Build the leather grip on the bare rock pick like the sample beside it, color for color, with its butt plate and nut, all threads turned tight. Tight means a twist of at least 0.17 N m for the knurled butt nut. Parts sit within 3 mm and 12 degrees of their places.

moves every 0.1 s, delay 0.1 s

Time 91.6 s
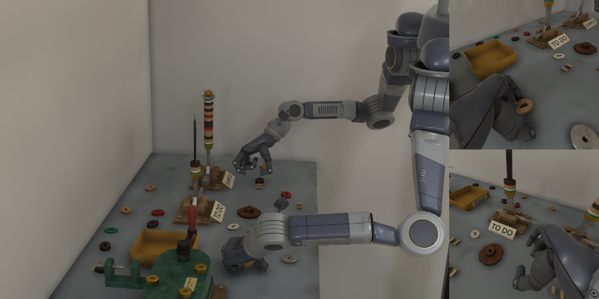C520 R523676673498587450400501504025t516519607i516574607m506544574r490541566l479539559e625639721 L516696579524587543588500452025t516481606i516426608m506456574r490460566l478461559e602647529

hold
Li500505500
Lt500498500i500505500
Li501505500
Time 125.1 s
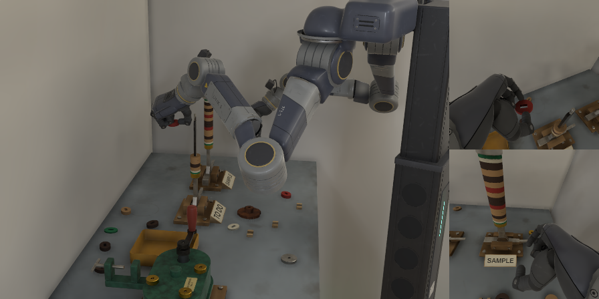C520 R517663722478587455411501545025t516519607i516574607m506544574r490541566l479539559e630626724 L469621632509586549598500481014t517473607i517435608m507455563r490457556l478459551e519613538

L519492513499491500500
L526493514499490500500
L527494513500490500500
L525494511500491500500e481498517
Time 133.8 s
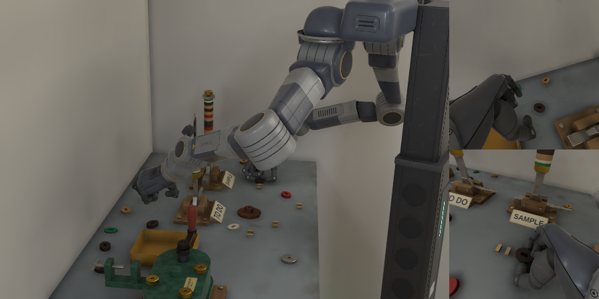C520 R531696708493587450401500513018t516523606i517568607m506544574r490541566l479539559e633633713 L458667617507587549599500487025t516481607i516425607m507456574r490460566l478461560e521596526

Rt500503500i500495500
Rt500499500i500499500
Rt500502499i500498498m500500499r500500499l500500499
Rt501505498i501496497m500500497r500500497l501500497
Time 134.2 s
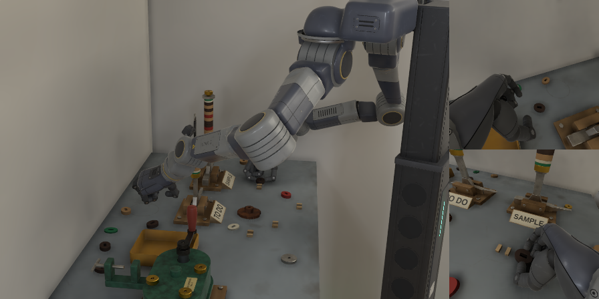C520 R531695708493587450401500513015t517524606i518564608m507544574r490541566l479539559e633633713 L458667617507587549599500487025t516481607i516425607m507456574r490460566l478461560e521596526

Rt500506498i501495497
Rt500506499i501493498m500500497r500500497l501501497
Rt500505498m500500497r500500497l501500498
Rm500500497l500500498
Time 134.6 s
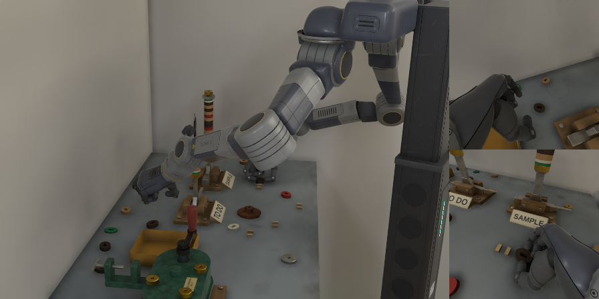C520 R531695708493587450401500513013t518527606i518565608m507544570r490541562l479540556e633633713 L458667617507587549599500487025t516481607i516425607m507456574r490460566l478461560e521596526

Rm500500497r500500497l500500498
hold
R501497500m500500497r499500497l500501498
R501494499
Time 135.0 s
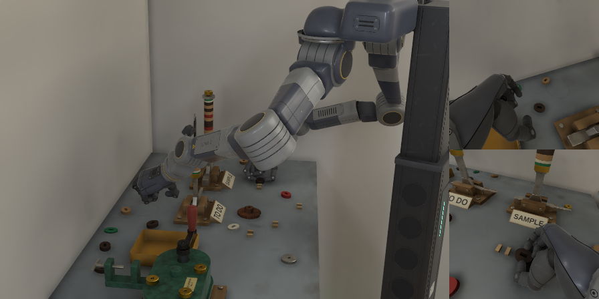C520 R531695708493587450401500513013t518527607i518565608m507544567r490540559l479540553e633633713 L458667617507587549599500487025t516481607i516425607m507456574r490460566l478461560e521596526

R501488499t499505498m500500497r500501498l500501498
R500481499
R496475496
R492470490m500501499r499501499l500501499e498493512
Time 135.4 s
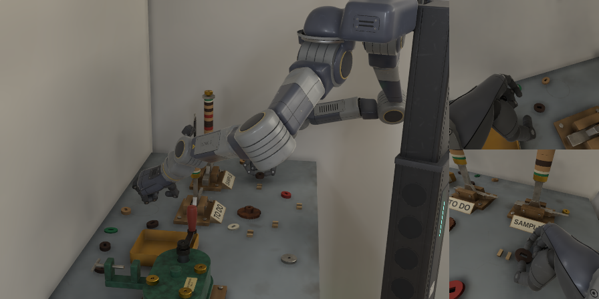C520 R530687707493587450401500513013t517527607i517565608m507544564r490541557l479541551e634631715 L458667617507587549599500487025t516481607i516425607m507456574r490460566l478461560e521596526

R486467483
R480464478
R477462475500499500500
R476462472
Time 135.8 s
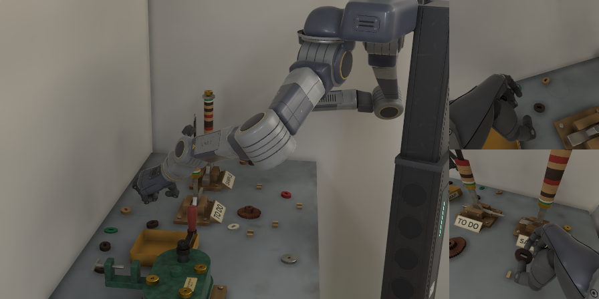C520 R523674700494587451401500513013t517527607i517565608m507545563r490542556l478542551e631629719 L458667617507587549599500487025t516481607i516425607m507456574r490460566l478461560e521596526

R475462471r500501499
R475462472500499500500e466494514
R475462472e462490516
R475462472e460488514
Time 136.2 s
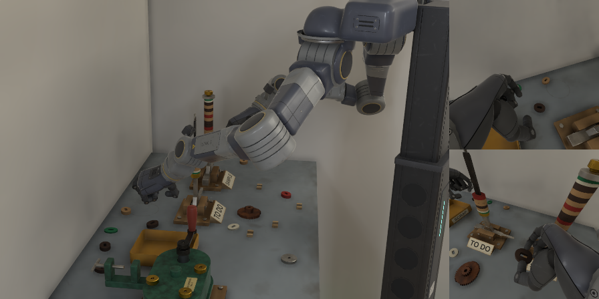C520 R510655686495587451401501511013t517527607i517565608m507545563r490543556l478542551e614626726 L458667617507587549599500487025t516481607i516425607m507456574r490460566l478461560e521596526

R475461472499499501500e458487511
R475461472e455484509
R476462472e454480506
R476462472
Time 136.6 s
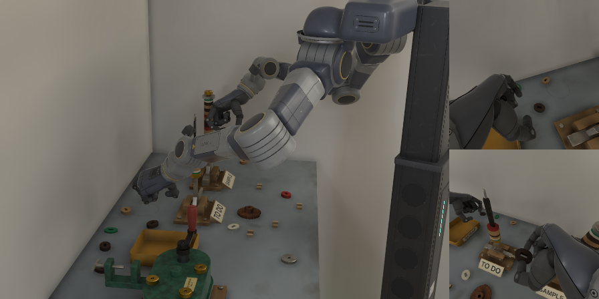C520 R500640675495587450401500510013t517527607i517565608m507545563r490543556l478542551e599621730 L458667617507587549599500487025t516481607i516425607m507456574r490460566l478461560e521596526

R476462472500499501500
R476462472
R478466476500499500500
R482471480e468477494
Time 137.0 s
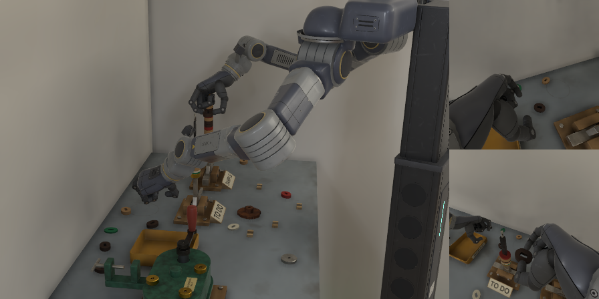C520 R489624663496587450400500509013t517527607i517565608m507545563r490543556l478542551e579611730 L458667617507587549599500487025t516481607i516425607m507456574r490460566l478461560e521596526

R489480486e479483496
R494487492
R498494497
hold
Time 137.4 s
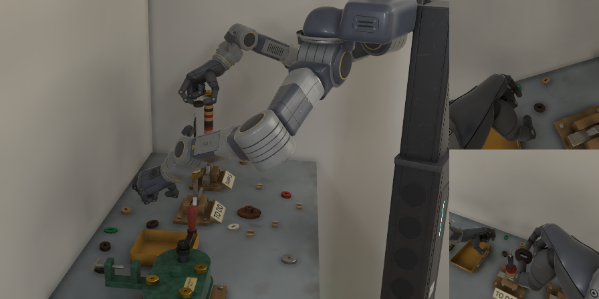C520 R483616657496587450400500508013t517527607i517565608m507545563r490543556l478542551e568603728 L458667617507587549599500487025t516481607i516425607m507456574r490460566l478461560e521596526

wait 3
R502500501
hold
hold
R502499501
hold
R502499500
R501499498
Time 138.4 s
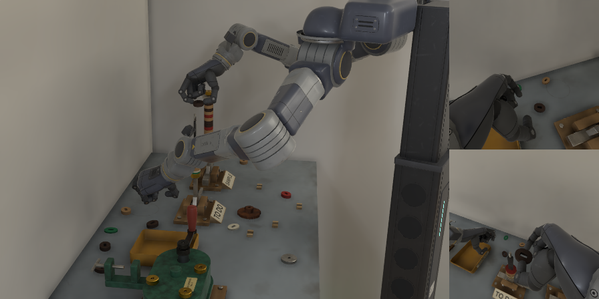C520 R483616658496587450400500509013t517527607i517565608m507545563r490543556l478542551e568603728 L458667617507587549599500487025t516481607i516425607m507456574r490460566l478461560e521596526

R500500494500499500500
R498500489500498500500
R497500485500497501500
R498501486500497501500
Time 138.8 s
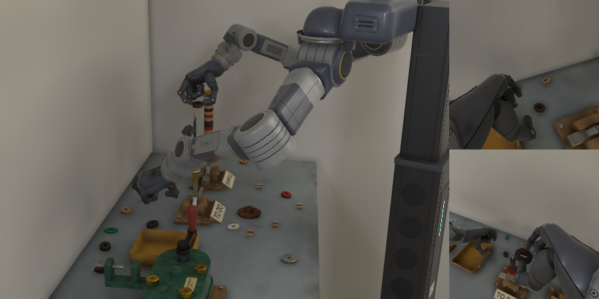C520 R482617654497587450400500506013t517527607i517565608m507545563r490543556l478542551e565603725 L458667617507587549599500487025t516481607i516425607m507456574r490460566l478461560e521596526

R499504488
R500508493
R501510497
R502512500
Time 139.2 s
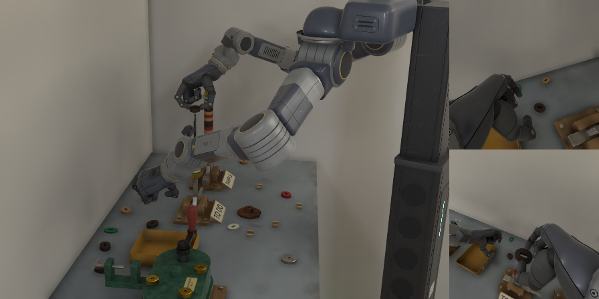C520 R481619650498587450400500504013t517527607i517565608m507545563r490543556l478542551e564604723 L458667617507587549599500487025t516481607i516425607m507456574r490460566l478461560e521596526

R502513500
R501513500e504505500
R501515501e505505501
R502522501
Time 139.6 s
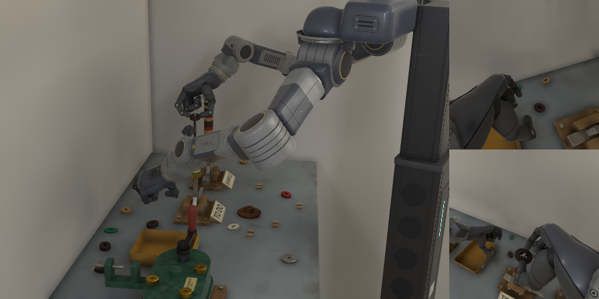C520 R481625649498587450400500504013t517527607i517565608m507545563r490543556l478542551e566607723 L458667617507587549599500487025t516481607i516425607m507456574r490460566l478461560e521596526

R502528500
R501532500
R501534500
R502531500e508512496
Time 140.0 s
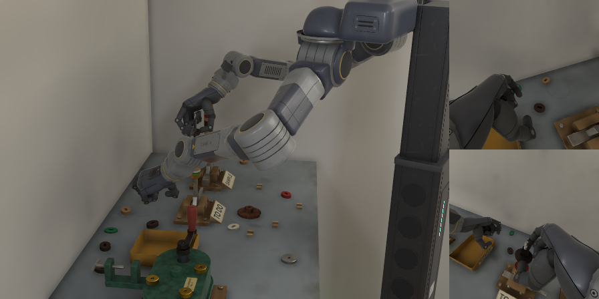C520 R481636649498587450400500504013t517527607i517565608m507545563r490543556l478542551e569612721 L458667617507587549599500487025t516481607i516425607m507456574r490460566l478461560e521596526

R502525500500499500500e506508498
R501515500e504505498
R501507500e502503498
R502502500e501501499
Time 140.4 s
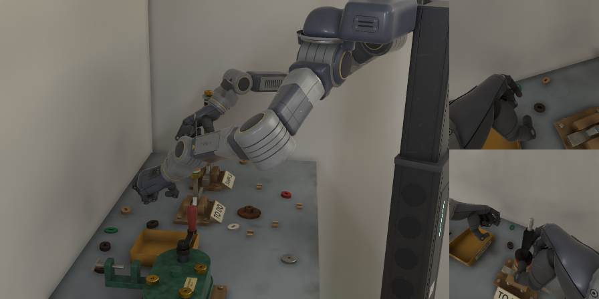C520 R481648649498587450400500503013t517527607i517565608m507545563r490543556l478542551e572617720 L458667617507587549599500487025t516481607i516425607m507456574r490460566l478461560e521596526

hold
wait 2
R501500500t500502499i501496499
Rt500500501i500499500
Rt500498500i500502500
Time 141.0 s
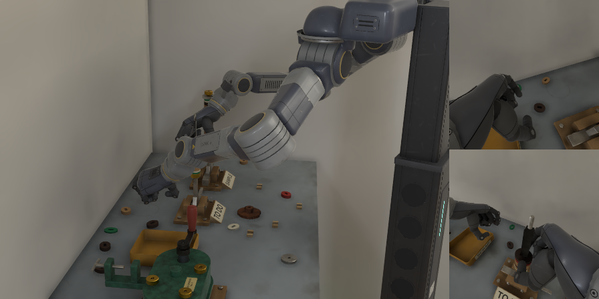C520 R481648650498587450400500504014t517527607i518566609m507545563r490543556l478542551e572617720 L458667617507587549599500487025t516481607i516425607m507456574r490460566l478461560e521596526

Rt499497500i499503500
Rt499496500i499504500
Rt499493500i499508500m500499503r500499502l500499501
Rt500495499m500500506r500498506l501498505
Ri500504499m500500506r500499504l500499504
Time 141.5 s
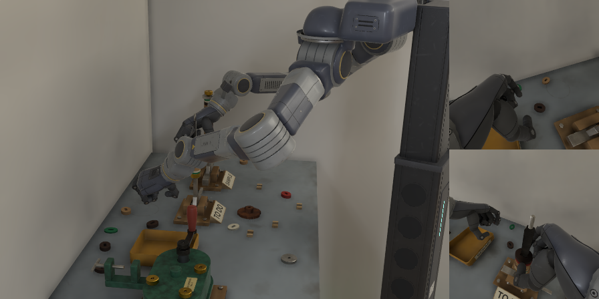C520 R481648649498587450400500503021t516522607i517571609m507544564r490542556l478542551e572617720 L458667617507587549599500487025t516481607i516425607m507456574r490460566l478461560e521596526

Ri500500499m500500506r500499503l501498504
Rm500499505r500499505l501499504
R501498501m500499504l501499504 L502501501
R502497502t500501500r500501503 L503504504499502500500
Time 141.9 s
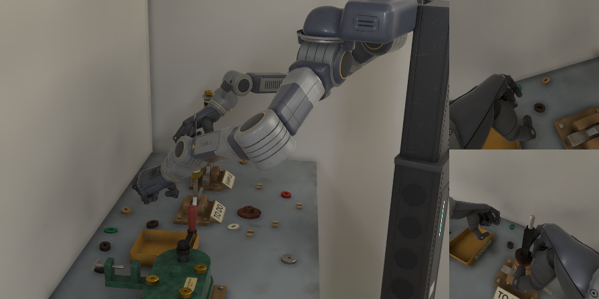C520 R481648649498587450400500503025t516519606i516574608m507544573r490540563l479539557e572617720 L458667617507587549599500487025t516481607i516425607m507456574r490460566l478461560e521596526

R503493505r500500502 L502509508497505501500
R504489510r500500501l500500501 L501515512496508501500
R509487516500498500500 L498523515496510501500
R516487521500495500500 L493530516496513501500
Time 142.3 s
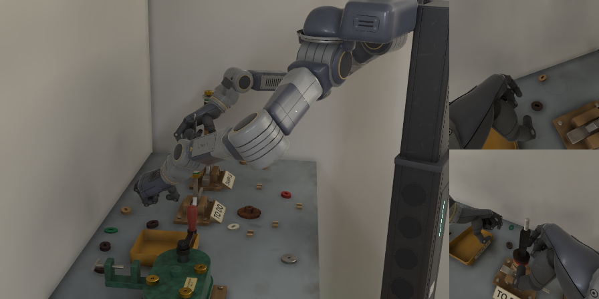C520 R483645652498587450400500503024t516520606i516574608m507543574r490540566l479539559e575616722 L459673621510589545598500478025t516481607i516425607m507456574r490460566l478461560e514596531

R526491525500493500500e523499518 L489530515496514501500
R535497526500493500500e533503519 L486525511497512501500
R541506523499493500500e540510513 L487518507498509501500
R545515518500494500500e545516506 L491511504499505501500
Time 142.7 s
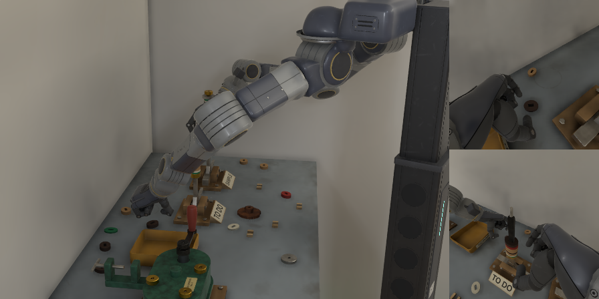C520 R492642662502587450400500495024t516520606i516574608m507543574r490540566l479539560e584617728 L454685626517591538592499461025t516481607i516425607m507456574r490460566l478461560e499589543

R546523513500495500500e548518499 L496505502499503501500
R545527511500496499500e549518494
R541528510500497499500e546514491
R534528510e540510491
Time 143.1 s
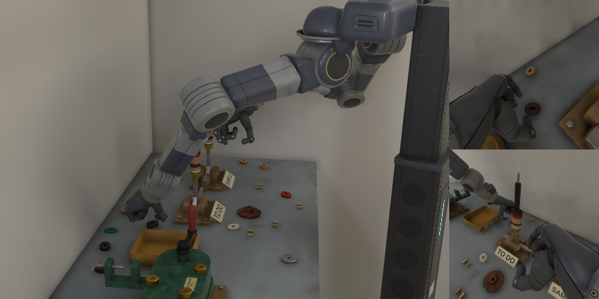C520 R514653669506586450401500487024t516520606i516574608m507543574r490540566l479539560e611626727 L451688627518592536590500456025t516481607i516425607m507456574r490460566l478461560e493585551

R525523510500498500500
R516515507
R508508504
R503503502500499499500
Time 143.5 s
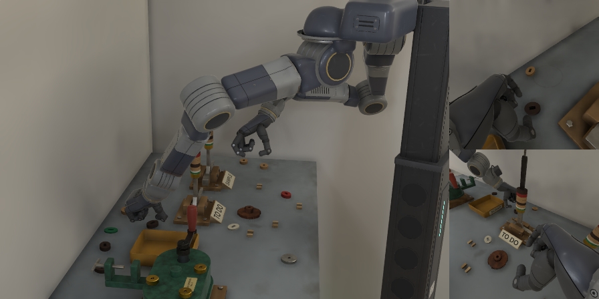C520 R523661672507586450401499485024t516520606i516574608m507543574r490540566l479539560e620628724 L451688627518592536590500456025t516481607i516425607m507456574r490460566l478461560e493585551

hold
hold
hold
hold
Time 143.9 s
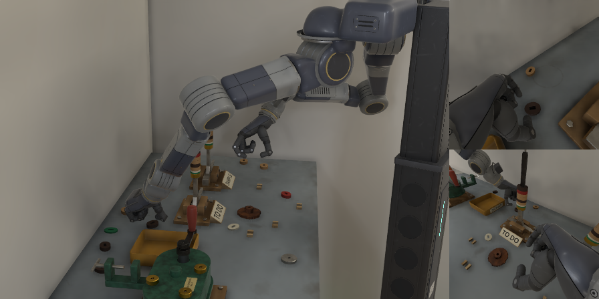C520 R524662673508586450401500484024t516520606i516574608m507543574r490540566l479539560e620627725 L451688627518592536590500456025t516481607i516425607m507456574r490460566l478461560e493585551

L501502501
L502505502501499500500
L503509504
L503511505500499501500
L504511506500499501500
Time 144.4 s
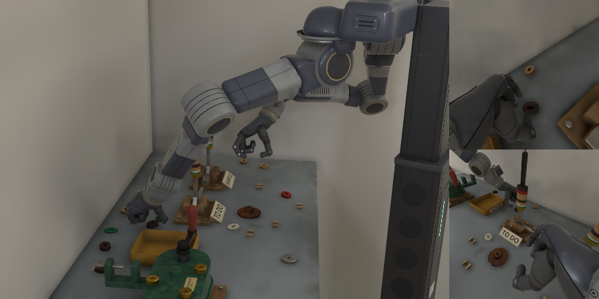C520 R524662673508586450401500485024t516520606i516574608m507543574r490540566l479539560e620627725 L452691629518591537590500457025t516481607i516425607m507456574r490460566l478461560e494591551

L504510505
L503507504
L502504503
hold
